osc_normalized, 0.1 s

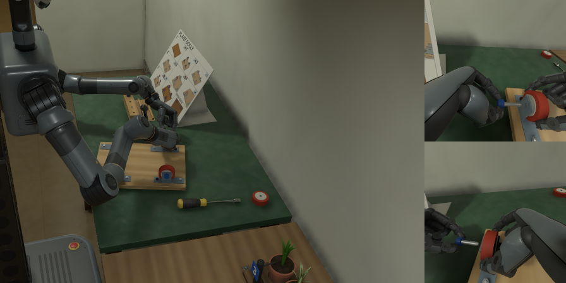R 527 -8 864, 20 58 -79, 91 -41 -7, 34, tips 20 12 124, 27 80 125, 6 45 63, -14 43 56. L 555 77 857, -17 -71 -69, -98 9 15, 2, tips 17 -34 123, 25 -60 125, 6 -45 63, -14 -43 57. Base. Camera 21 -1522 2022, 34 74 -58, 93 -36 9

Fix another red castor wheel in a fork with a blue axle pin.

[0.001, 0.000, -0.004, 0.000, 0.000, 0.000, 0.61, 0.000, 0.000, 0.000, 0.000, 0.000, 0.000, 0.000, 0.000, 0.000, 0.000, 0.000, 0.000, -0.008, -0.010, 0.002, 0.000, 0.000, 0.000, 1.00, 0.000, 0.000, 0.000, 0.000, 0.000, 0.000, 0.000, 0.000, 0.000, 0.000, 0.000, 0.000, 0.000, 0.000, 0.000]
